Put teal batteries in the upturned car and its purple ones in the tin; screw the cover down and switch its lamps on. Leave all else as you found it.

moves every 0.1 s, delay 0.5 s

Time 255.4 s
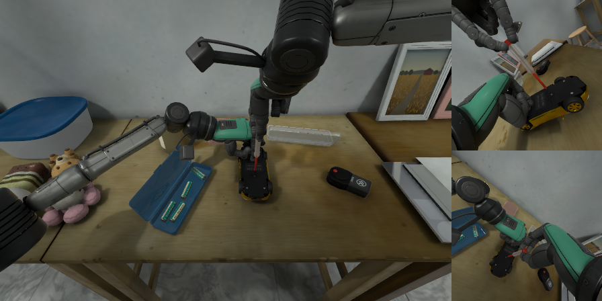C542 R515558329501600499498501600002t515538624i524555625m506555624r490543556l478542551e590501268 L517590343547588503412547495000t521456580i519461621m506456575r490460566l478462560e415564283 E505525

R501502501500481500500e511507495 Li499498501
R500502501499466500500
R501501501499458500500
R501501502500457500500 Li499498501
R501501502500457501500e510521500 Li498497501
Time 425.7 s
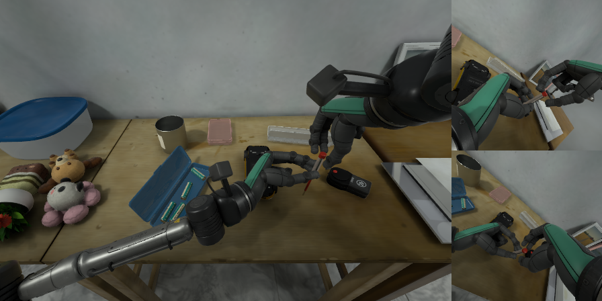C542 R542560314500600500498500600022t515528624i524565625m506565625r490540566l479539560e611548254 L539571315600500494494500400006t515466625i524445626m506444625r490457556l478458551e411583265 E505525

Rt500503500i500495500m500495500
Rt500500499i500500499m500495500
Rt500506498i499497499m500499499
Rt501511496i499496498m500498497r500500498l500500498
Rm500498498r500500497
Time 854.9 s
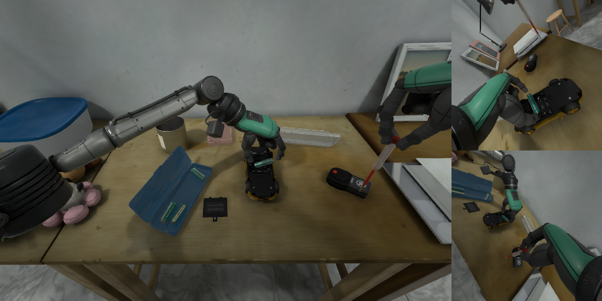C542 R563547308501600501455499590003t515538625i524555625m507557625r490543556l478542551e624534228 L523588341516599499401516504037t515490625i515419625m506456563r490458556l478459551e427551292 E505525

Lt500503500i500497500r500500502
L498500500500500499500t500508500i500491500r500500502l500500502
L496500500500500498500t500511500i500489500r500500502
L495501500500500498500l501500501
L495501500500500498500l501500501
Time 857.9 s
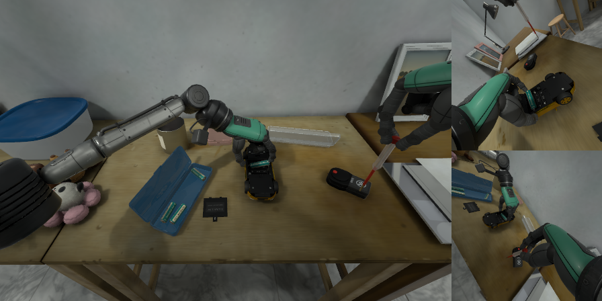C542 R563547308501600501455499590003t515538625i524556625m506557625r490543556l478542551e624534228 L518591341522597499403522504038t515490625i515418626m506457574r490459566l479461559e422555289 E505525

Li501512498m500500497l500500498
Lm500500497r500499497l500499498
Lm500500497l500499498
Lt501487499r500499498l500499498
Lm500499498r500499498
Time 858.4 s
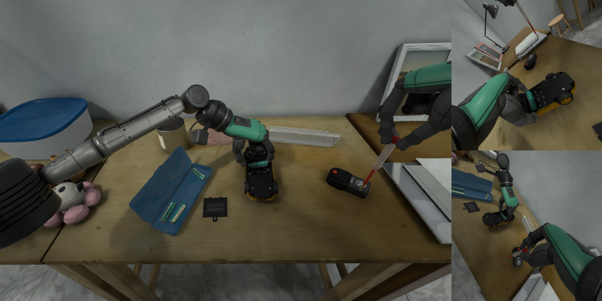C542 R563547308501600501455499590003t515538625i524556625m506557625r490543556l478542551e624534228 L518591341522597499403522504033t515488624i515422626m506456568r490460561l479460555e422555289 E505525

Ll500499499
Lm500499499r499499499l500499499
Lr499499499
hold
hold
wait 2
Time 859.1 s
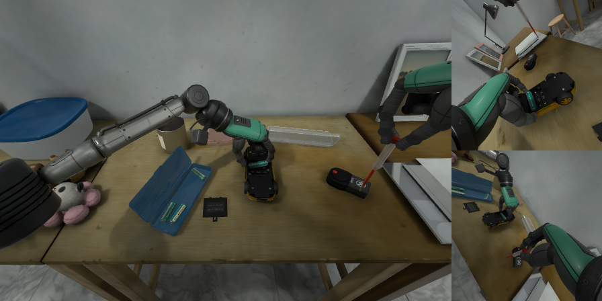C542 R563547308501600501455499590003t515538625i524556625m506557625r490543556l478542551e624534228 L518591340522597499403522504034t515488625i515423625m506455563r490457556l478458551e422555289 E505525

hold
hold
Rt501508497
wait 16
Rt500508498
hold
hold
hold
Lt500487499
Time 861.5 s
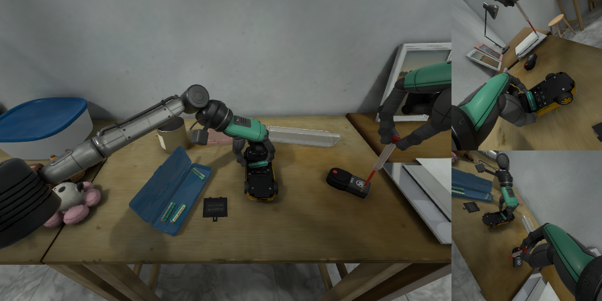C542 R563547308501600501455499590003t515538624i524556625m506557625r490543556l478542551e624534228 L518591340522597499403522504034t515488625i515423625m506455563r490457556l478458551e422555289 E505525

hold
Rt501509497
hold
Rm500496498
Ri499494498
Rt501509497
hold
Rt501510497i498493498
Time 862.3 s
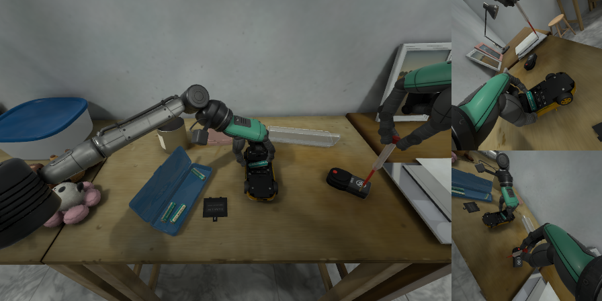C542 R563547308501600501455499590003t514538625i524556625m506557625r490543556l478542551e624534228 L518591340522597499403522504034t515488625i515423625m506455563r490457556l478458551e422555289 E505525

hold
hold
hold
Rt502511496
hold
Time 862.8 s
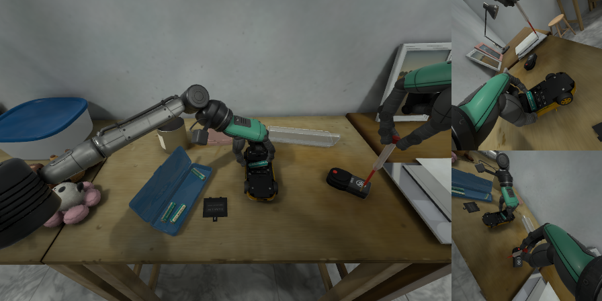C542 R563547308501600501455499590003t514538624i524556625m506557625r490543556l478542551e624534228 L518591340522597499403522504034t515488625i515423625m506455563r490457556l478458551e422555289 E505525

Ri498493497
hold
hold
hold
hold
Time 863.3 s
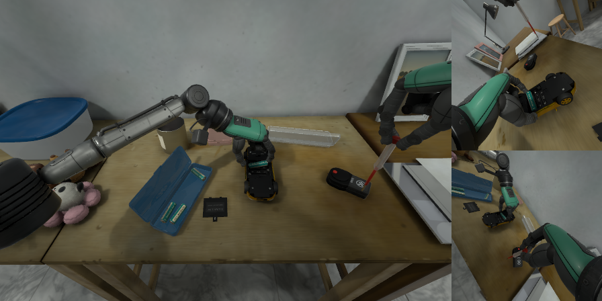C542 R563547308501600501455499590003t514538624i524555626m506557625r490543556l478542551e624534228 L518591340522597499403522504034t515488625i515423625m506455563r490457556l478458551e422555289 E505525

hold
Lt501487499
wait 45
Rt501510497
hold
hold
hold
hold
hold
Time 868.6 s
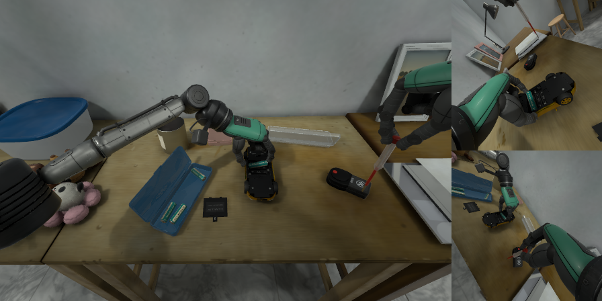C542 R563547308501600501455499590003t515538624i523556625m506556625r490543556l478542551e624534228 L518591340522597499403522504034t515488625i515422625m506455563r490457556l478458551e422555289 E505525

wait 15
L501501500500500504500
L502501500501500508500
L502501500501500507500
hold
hold
L499501499500500498500t501491499i501509499
L499500499500500496500t500497500i500503500
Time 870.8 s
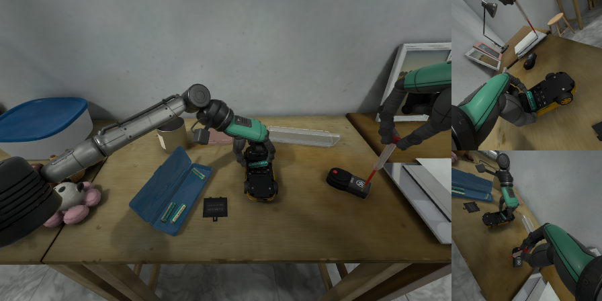C542 R563547308501600501455499590003t514538624i523555625m506556625r490543556l478542551e624534228 L518591341519598499402519504034t515488625i515422625m506455563r490457556l478458551e423554290 E505525

L499499499499500495500t500501500i500499500
L499499499500500495500t500501500i500499500
L499499499500500495500t500501500i501500500
L499498499500500496500t500501500i500499500
Lt500504500i500495500m500500502r500501501l500501501
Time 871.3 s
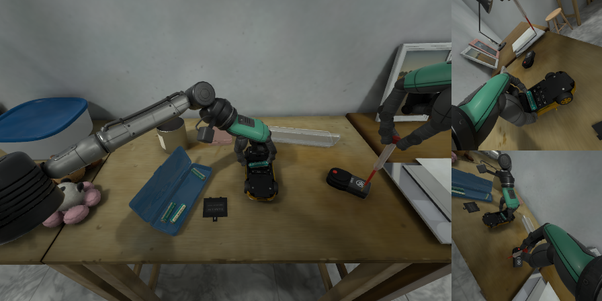C542 R563547308501600501455499590003t514538624i523555625m506556625r490543556l478542551e624534228 L518591341517599500402517504034t515488625i515422625m506455563r490457556l478458551e424553290 E505525

L499499500500500499500t501506500i500492500m500501505r501503503
Lt500503500i500495500m500502507r500502506l501502505
Lm500501507r500501504l501501503
Lt500499500m500500506r500500503l501501505
L500500499t500496500i500505500r500500505l501501505
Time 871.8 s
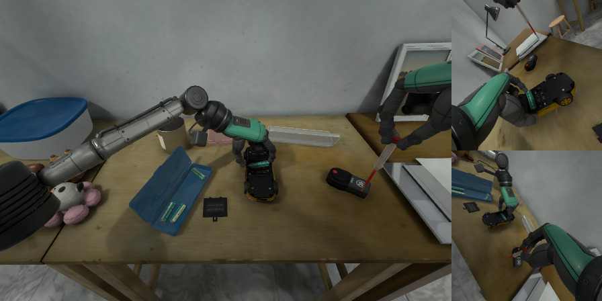C542 R563547308501600501455499590003t514538624i523555625m506556625r490543556l478542551e624534228 L518591340524597499403524504040t515491625i515418625m506455563r490457556l478458551e422556289 E505525

L500499498t500491500i500510500m500500502
Lt500490500i500509500m500500501l500500502
Lt500497500i500503500
Lt501494500i501506500m500500498r500499498l500499498
Lt501490499i501510499m500500497r500500497l501500497
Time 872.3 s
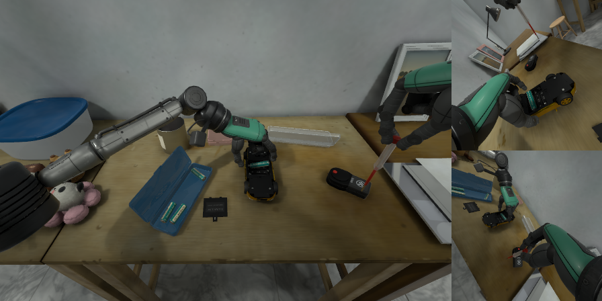C542 R563547308501600501455499590003t514538624i523555625m506556625r490543556l478542551e624534228 L518591340525597499403525504045t515495625i515412626m506457573r490460562l479461556e421556289 E505525

Lm500500497r500500497l501500497
Lt501488499i501512499m500500497r500500497l501500497
Lt501488499i501512499m500500497r500500497
Lt500501500i500496500m500500504r500500502l500500502
Li499492501
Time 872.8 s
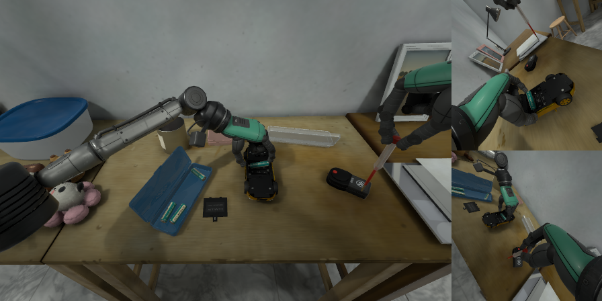C542 R563547308501600501455499590003t514538624i523555625m506556625r490543556l478542551e624534228 L518590340525597499403525504036t515489625i515420626m506457573r490459564l479460558e421556289 E505525

Lr500501503
Lt500503500i500497500r500500502l500500502
L500499499500501502500t500505500i500495500r500500502
L500499500500503505500t500504500
L501499500500504507500
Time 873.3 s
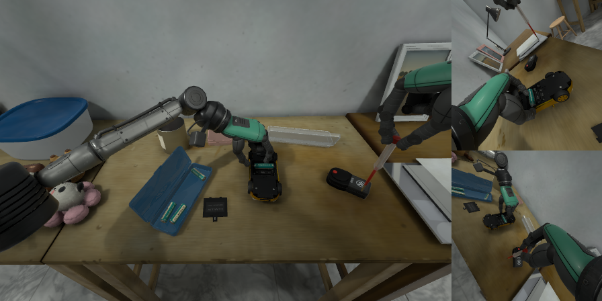C542 R563547308501600501455499590003t514538624i523555625m506556625r490543556l478542551e624534228 L518590340525597499403525504023t516480624i516427625m506457572r490460562l479461557e421556289 E505525

L501500501500503507500
L501502500500502505500
L500503500
L500504500
L500504500
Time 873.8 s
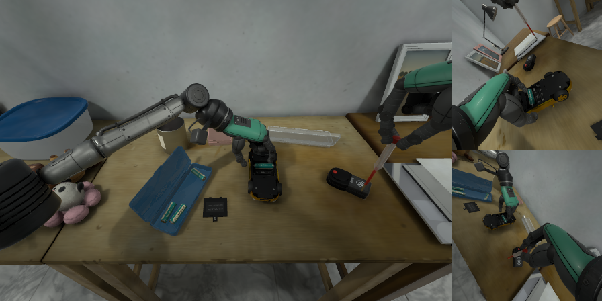C542 R563547308501600501455499590003t514538624i523555625m506556625r490543556l478542551e624534228 L518590340521598499402521507034t515487624i515419626m506457574r490460566l479461559e422555289 E505525

hold
Li500501500
hold
hold
L500499499
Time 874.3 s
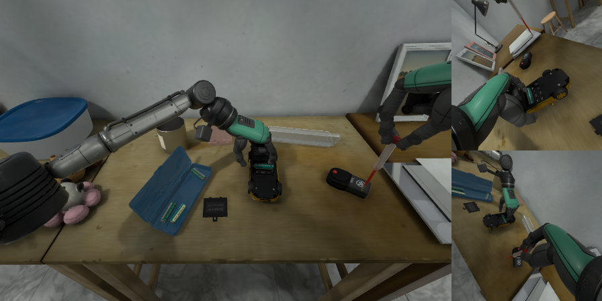C542 R563547308501600501455499590003t514538624i523555625m506556625r490543556l478542551e624534228 L518592340515599498402515509035t515488624i515418626m506457574r490460566l479461559e425553291 E505525

L500497498e497495500
L499497496
L499497495
L499501497
L500502499
L501503501
L501503501
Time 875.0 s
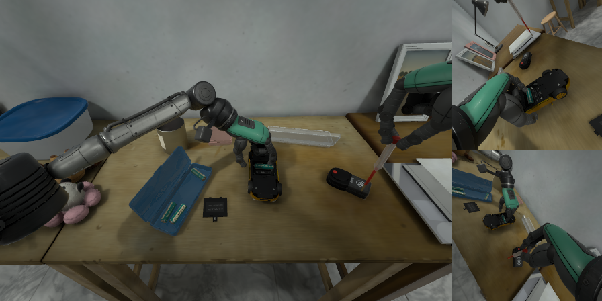C542 R563547308501600501455499590003t514538624i523555625m506556625r490543556l478542551e624534228 L518592339515599498402515509035t515488624i515419626m506457574r490460566l479461559e425553291 E505525

L500502502
hold
hold
L500502501
hold
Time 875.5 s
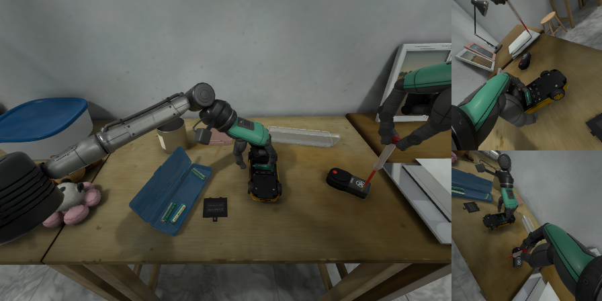C542 R563547308501600501455499590003t514538624i523555625m506556625r490543556l478542551e624534228 L518592339515599498402515509035t515488624i515419626m506457574r490460566l479461559e424553290 E505525

Li499500500
hold
L499495500t500502500i500497500
L499482500i500497500
L494473496502494502500
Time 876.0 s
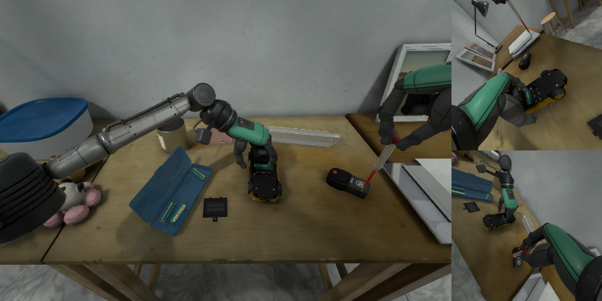C542 R563547308501600501455499590003t514538624i523555625m506556625r490543556l478542551e624534228 L518592339516599498402516509035t515488624i515419626m506457574r490460566l479461559e424553291 E505525

L484475488504487504500
L476483482505480506500i500501500
L472488479505477507500
L472491479506476508500
L472493478506476508500e469481485
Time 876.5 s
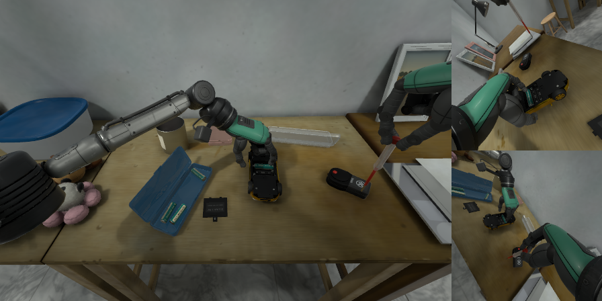C542 R563547308501600501455499590003t514538624i523555625m506556625r490543556l478542551e624534228 L518590339515599498402515509037t515489624i515417625m506457574r490460566l479461559e424552291 E505525

L473494478506476508500
L472495478505476508500
L472498478506476508500
L472501478506476508500
L471504478506476509500
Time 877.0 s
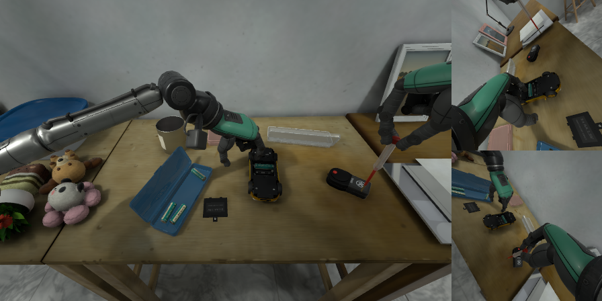C542 R563547308501600501455499590003t514538624i523555625m506556625r490543556l478542551e624534228 L506581332504599511403506478038t515490624i515417625m506457574r490460566l479461559e406545285 E505525

L471506478507476510500
L471507478507476510500
L472508479507476510500
L475512483506479509500
L482519489504485507500e507505505
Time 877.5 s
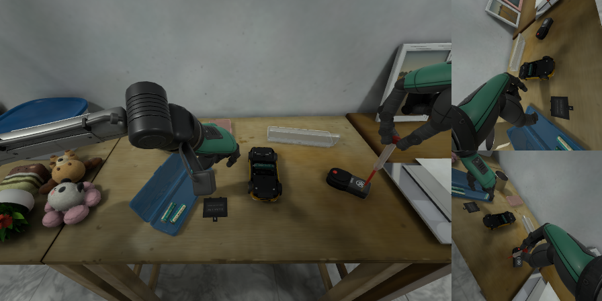C542 R563547308501600501455499590003t514538624i523555625m506556625r490543556l478542551e624534228 L491579322485597520420500440038t515490624i515417625m506457574r490460566l479461559e396539279 E505525

L487525494502491505500
L490527496
L493521497
L497510498
L500503499
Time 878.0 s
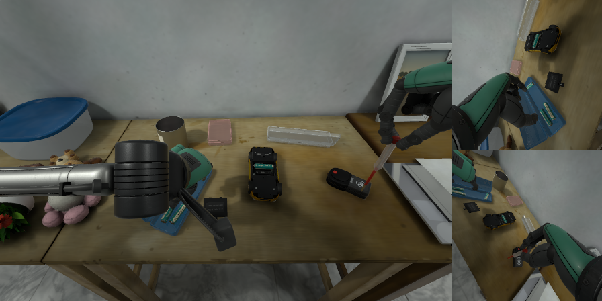C542 R563547308501600501455499590003t514538624i523555625m506556625r490543556l478542551e624534228 L476582312463590522450500414038t515490624i515417625m506457574r490460566l479461559e396540278 E505525

Rt502511497
L500500500
L500500500
L499504500
L499509501
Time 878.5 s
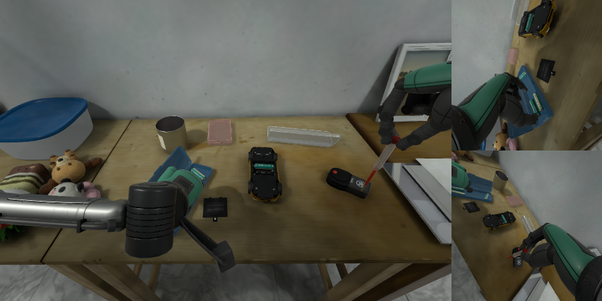C542 R563547308501600501455499590003t514538624i523555625m506556625r490543556l478542551e624534228 L472593310458588521457500410038t515490624i515417625m506457574r490460566l479461559e395543278 E505525

L499513501
L499513501
L499511500
L499508500
L500505500
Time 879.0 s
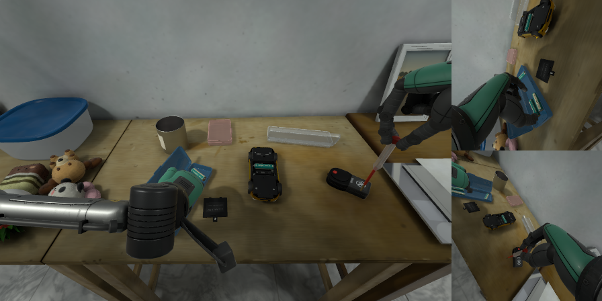C542 R563547308501600501455499590003t514538625i523555625m506556625r490543556l478542551e624534228 L472593310458588521456500410038t515490624i515417625m506457574r490460566l479461559e395544278 E505525

L500502500500499500500
hold
Li501499500
R500500500
hold
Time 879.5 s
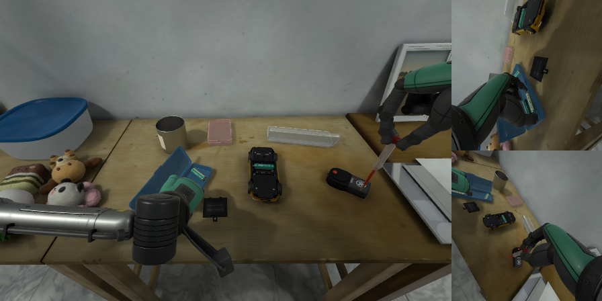C542 R563547308501600501455499590003t514538625i523555625m506556625r490543556l478542551e624534228 L471599310458588521456500410038t515490624i515417625m506457574r490460566l479461559e395546277 E505525

hold
hold
hold
hold
hold
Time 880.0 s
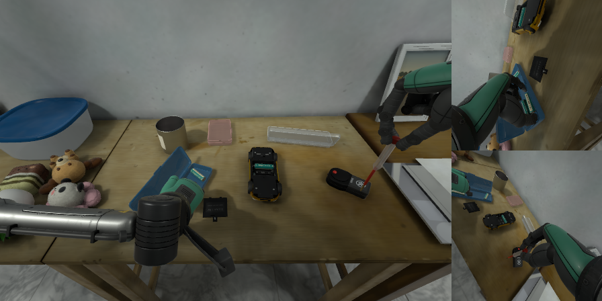C542 R563547308501600501455499590003t514538625i523555625m506556625r490543556l478542551e624534228 L471599310458588520457500410038t515490624i515417625m506457574r490460566l479461559e395547277 E505525

hold
hold
hold
Lt501500501
hold
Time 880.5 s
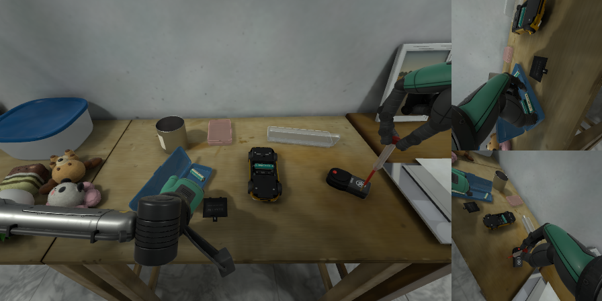C542 R563547308501600501455499590003t514538625i523555625m506556625r490543556l478542551e624534228 L471599310458588520457500410038t515490624i515417625m506457574r490460566l479461559e395547277 E505525

Li501499500
hold
Li500501500
Lt501496499i500506500m500500498r500499499l500500499
L500500500t501493499i500510500m500500497r500500497l500500497
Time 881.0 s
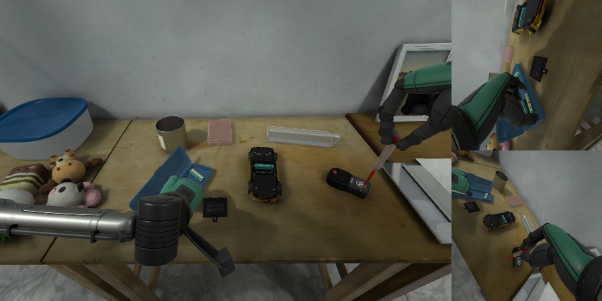C542 R563547308501600501455499590003t514538625i523555625m506556625r490543556l478542551e624534228 L471599310458588520457500410038t515490624i515417625m506457574r490460566l479461559e395547277 E505525

L500499500t501492499m500500497l501500497
Lt501492499i501509499m500500497r500500497
Lt500491499i501509499m500500497r500500497l501499498
Lm500500497l500500498
Lm500500497r500500497l500500498
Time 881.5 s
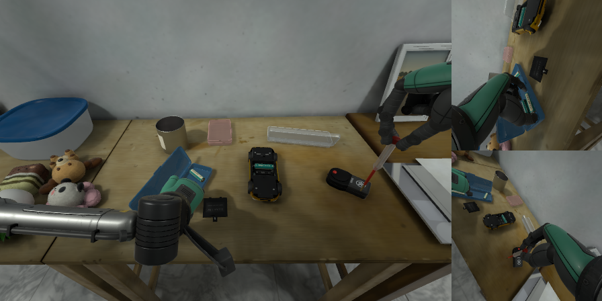C542 R563547308501600501455499590003t514538625i523555625m506556625r490543556l478542551e624534228 L471599310457588520457500410037t515489625i515418625m506457574r490460565l479461559e396547277 E505525

Lm500500497l500500498
Lm500500497r500499497l500499498
hold
Lm500499497l500499498
Lr499499499
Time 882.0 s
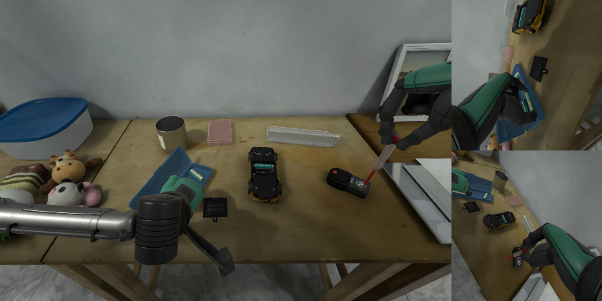C542 R563547308501600501455499590003t514538625i523555625m506556625r490543556l478542551e624534228 L471599310457588520457500410029t515485624i515424625m506456569r490460561l479460555e396547277 E505525

hold
hold
Lr500498499l500499500
hold
hold
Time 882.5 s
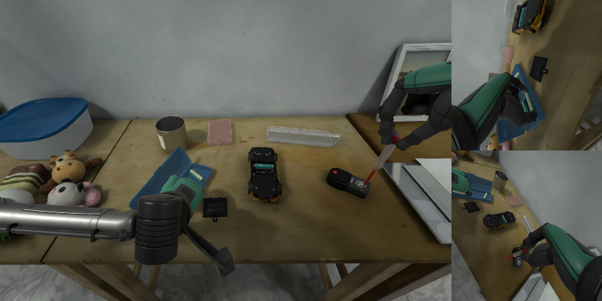C542 R563547308501600501455499590003t514538625i523555625m506556625r490543556l478542551e624534228 L471599310457588520457500410030t515485624i515424625m506456564r490459557l479459552e396547277 E505525

hold
Rt502511496m500497499
hold
hold
hold
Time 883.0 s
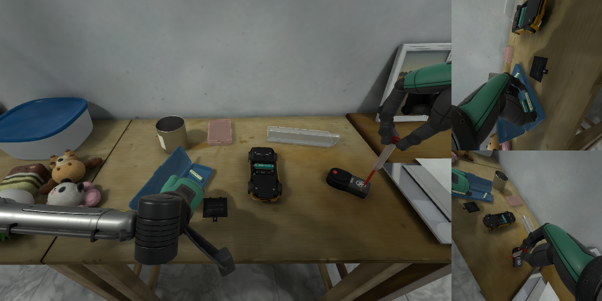C542 R563547308501600501455499590003t514538625i523555625m506556625r490543556l478542551e624534228 L471599310457588520457500410030t515485624i515424625m506455563r490457556l478458551e396547277 E505525

hold
hold
hold
hold
hold
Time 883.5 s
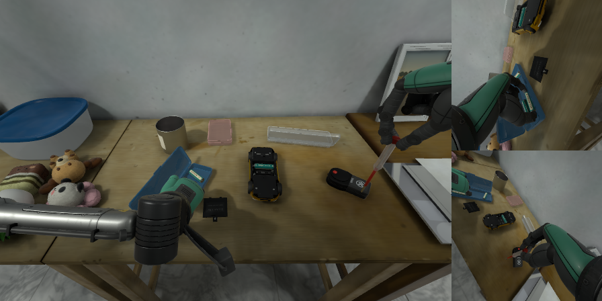C542 R563547308501600501455499590003t514538624i523556625m506557625r490543556l478542551e624534228 L471599310457588520457500410030t515485624i515424625m506455563r490457556l478458551e396547277 E505525

hold
hold
hold
L501486500
L504473501500501499500e501487504
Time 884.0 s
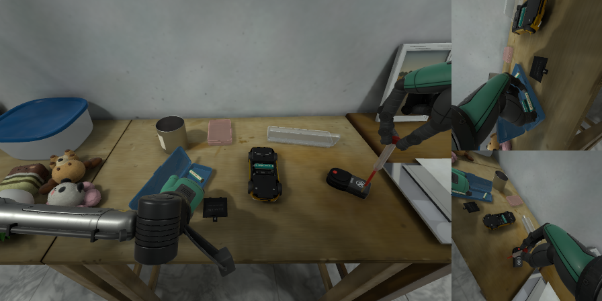C542 R563547308501600501455499590003t514538624i523556625m506557625r490543556l478542551e624534228 L471599310457588520457500410030t515485624i515424625m506455563r490457556l478458551e396547277 E505525

L511467504498507497500e499484502
L518470508496513495500e497484500
L526475514494519493500
L530479519492523492500
L533482521491526491500t501491499i500509499
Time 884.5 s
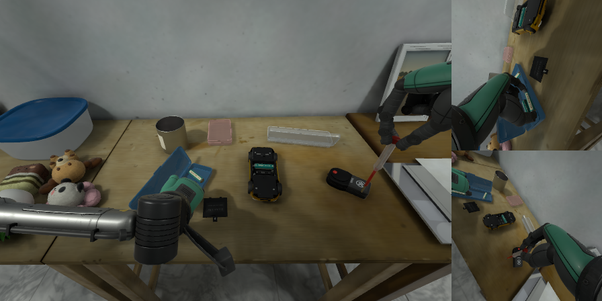C542 R563547308501600501455499590003t514538624i523556625m506557625r490543556l478542551e624534228 L471598310457588520457500410030t515485624i515424625m506455563r490457556l478458551e396546277 E505525

L534484522492526490500
L534487522492526491500
L534490522491526494500
L535494522490527496500
L536498522490527498500e534500522
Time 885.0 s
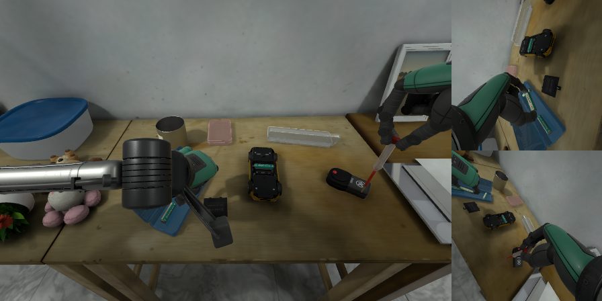C542 R563547308501600501455499590003t514538624i523556625m506557625r490543556l478542551e624534228 L482584315470593521437497423029t515484624i515424625m506455563r490457556l478458551e395539278 E505525

L536502522490527499500e541501523
L536503522491526500500
L534505520492525501500
L530509517493523501500
L519516510495515500500
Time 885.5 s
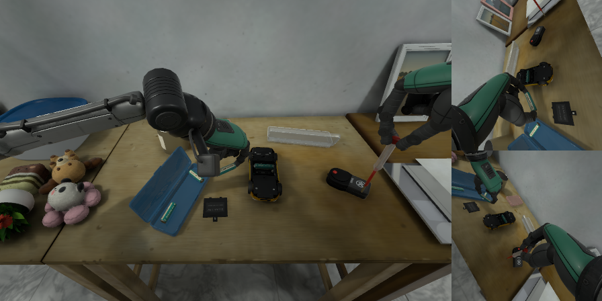C542 R563547308501600501456499590003t514538624i523556625m506557625r490543556l478542551e624534228 L500579326488598514409495459029t515484624i514424625m506455563r490457556l478458551e403539284 E505525

L508520504
L500515501
hold
hold
hold
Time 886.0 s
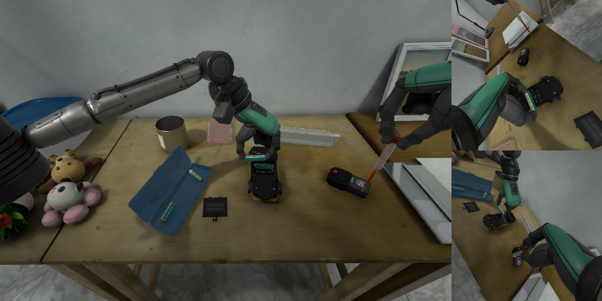C542 R563546308501600501456499590003t514538624i523556625m506557625r490543556l478542551e624534228 L517581335491600502400491503029t515484624i514424625m506455563r490457556l478458551e427540294 E505525

L501502500500502502500
L501504500500504504500
L501506500500505505500
L501506500500504505500
L501504500
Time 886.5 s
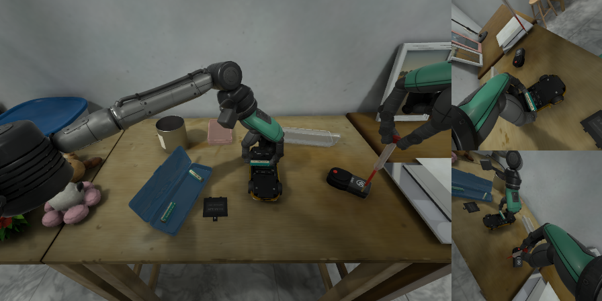C542 R563546308501600501455499590003t514538624i523556625m506557625r490543556l478542551e624534228 L519586336491600501401491509029t515484624i514424625m506455563r490457556l478458551e431543294 E505525

L500502500t500491499i502509499
L500501499
hold
hold
hold
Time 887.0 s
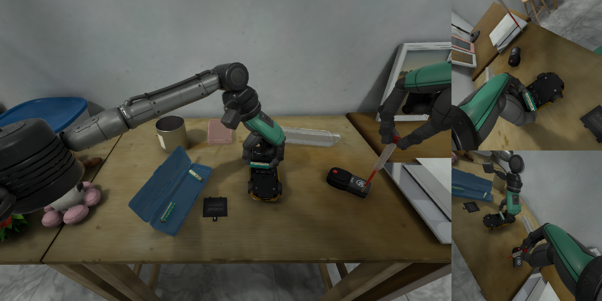C542 R563547308501600501456499590003t514538624i523556625m506557625r490543556l478542551e624534228 L519589336485599501402485514029t515484624i514424625m506455563r490457556l478458551e435542295 E505525

Lt500496500i500504500
Lt501500500i499500500
Lt500501500i500499500
Lt500502500i500499500
Lt500502500i501498500
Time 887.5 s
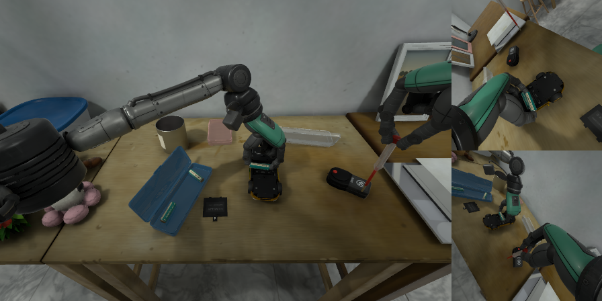C542 R563547308501600501455499590003t514538624i523556625m506557625r490543556l478542551e624534228 L520589336484599502402484515029t515484624i516424626m506455563r490457556l478458551e435542295 E505525

Lt500502500i500498500
L499499500i500498500
Lt501500500i500498500m500501504r500501502l500501501
L500497500m500500506r500500504l501502505
L500495500m500500506r500501504l500501503
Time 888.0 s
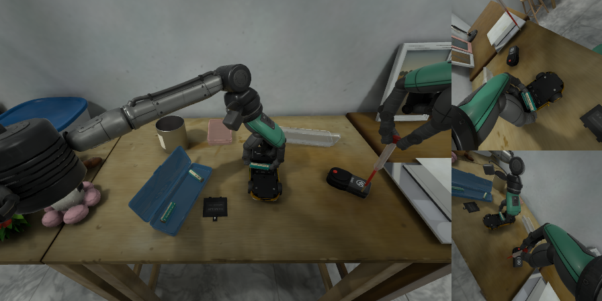C542 R563547308501600501455499590003t514538624i523556625m506557625r490543556l478542551e624534228 L520589336484599501402484515032t514486624i515423626m506455563r490457556l478458551e435542295 E505525

L500492500m500500506r500503504l501501505
L500491499m500501505r500502504l501501504
L500492499r500501505
Lm500500502l500500502
Ll500500501
